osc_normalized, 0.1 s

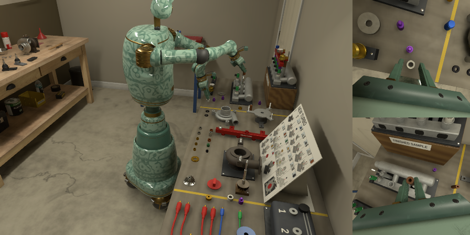R 601 192 212, 53 31 -79, 51 -86 1, 16. L 381 88 42, 37 1 -93, 3 -100 0, 40. Base. Camera 548 -1608 851, -20 84 -50, 97 23 0

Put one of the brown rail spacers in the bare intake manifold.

[-0.004, 0.002, -0.021, 0.000, 0.000, 0.000, 1.00, 0.000, 0.000, 0.000, 0.000, 0.000, 0.000, 0.27, 0.000, 0.000, 0.000]
